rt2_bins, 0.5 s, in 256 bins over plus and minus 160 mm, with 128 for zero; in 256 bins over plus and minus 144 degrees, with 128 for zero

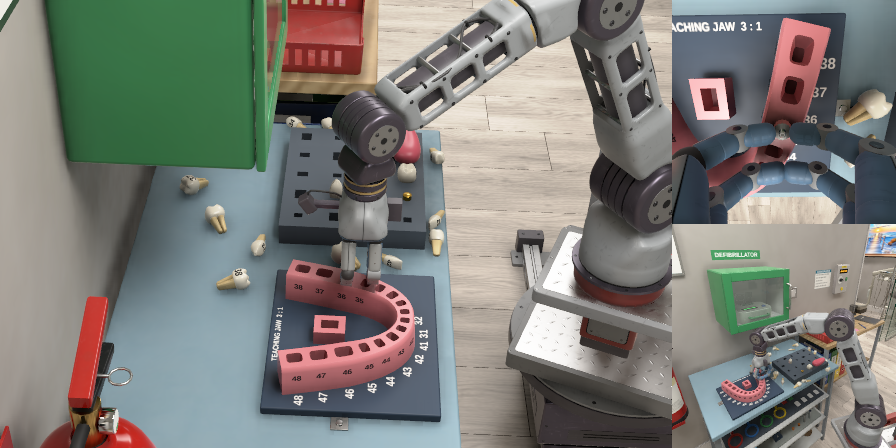R 759 -318 65, 1 -1 -100, -92 -39 0, 10, tips 19 -14 130, 18 12 130, -18 7 128, -18 -6 128. Base. Camera 1925 143 1100, -73 -31 -60, -41 91 3

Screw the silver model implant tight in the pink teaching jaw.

0 138 128 128 128 128 93 255 128 128 128 128 128 128 128 128 128 128 128 128 128 128 128
